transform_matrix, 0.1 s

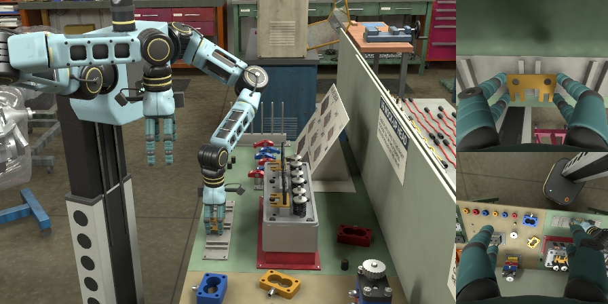R 330 -291 399, 0 0 -100, -44 90 0, 112, tips 19 -66 131, 19 66 131, -19 66 131, -19 -66 131. L 295 23 21, 0 1 -100, 35 -94 -1, 71, tips 19 42 131, 19 -44 131, -19 -42 131, -19 41 131. Base. Camera 896 -1171 831, -39 83 -40, 91 41 -2
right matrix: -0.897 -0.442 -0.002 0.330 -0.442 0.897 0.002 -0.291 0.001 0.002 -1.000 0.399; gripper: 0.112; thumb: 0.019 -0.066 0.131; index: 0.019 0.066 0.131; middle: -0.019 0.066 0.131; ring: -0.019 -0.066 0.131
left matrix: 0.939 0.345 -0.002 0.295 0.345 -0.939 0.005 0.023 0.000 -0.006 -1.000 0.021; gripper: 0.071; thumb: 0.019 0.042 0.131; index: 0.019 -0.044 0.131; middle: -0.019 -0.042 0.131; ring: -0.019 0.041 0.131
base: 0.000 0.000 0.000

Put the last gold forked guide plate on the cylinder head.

right matrix: -0.897 -0.442 -0.001 0.330 -0.442 0.897 0.002 -0.291 0.000 0.002 -1.000 0.399
left matrix: 0.939 0.345 -0.003 0.295 0.345 -0.939 0.005 0.023 -0.001 -0.006 -1.000 0.029; gripper: 0.056; thumb: 0.019 0.032 0.131; index: 0.019 -0.030 0.131; middle: -0.019 -0.028 0.130; ring: -0.019 0.028 0.130
